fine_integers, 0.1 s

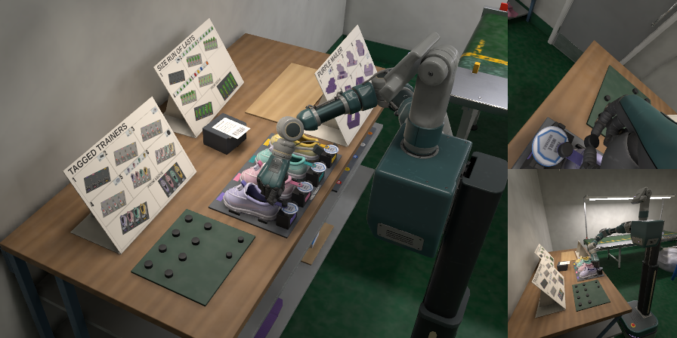R 444 -124 917, 2 0 -100, 0 100 0, 5, tips 18 32 106, 18 60 108, 6 44 67, -10 41 60, -22 40 54. Base. Camera -95 1026 2115, 36 -67 -65, -88 -47 0
44417,-12411,91713,22,31265,57,526,1758,3176,10643,1804,6010,10791,620,4394,6733,-960,4120,6000,-2166,3995,5444,0,0,0

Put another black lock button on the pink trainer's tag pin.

43474,-17942,91530,16,31308,-2,221,1756,3283,10552,1904,5595,10601,619,4406,6718,-967,4129,5965,-2146,3994,5465,-3,-3,-2
